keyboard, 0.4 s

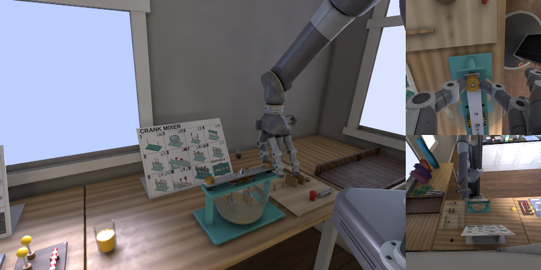R 246 340 718, 2 100 -5, 33 -5 -94, 23, tips 0 -25 176, 30 99 175, 0 21 178, -30 99 175. Base. Camera 1342, 0 32 95, 100 -1 0

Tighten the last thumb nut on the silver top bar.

> d1 w1 q19 z7 thumb 0 -14 3 middle 0 19 6
